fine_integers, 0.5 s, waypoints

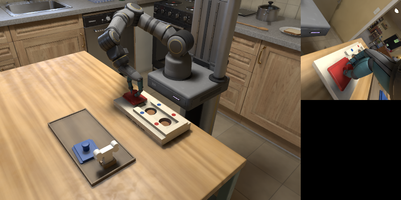R 381 77 68, -1 1 -100, -25 97 1, 13, tips 13 26 105, 17 52 106, 3 51 105. Base. Camera 846 709 565, -54 -63 -56, -77 64 2
38126,7712,6759,3964,-31119,-216,1296,1316,2585,10463,1726,5155,10600,350,5126,10521,0,0,0

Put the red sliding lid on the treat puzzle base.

38093,7754,6310,4238,-31082,-407,1777,1289,2272,10479,1674,5462,10619,331,5392,10562,7,-1,3
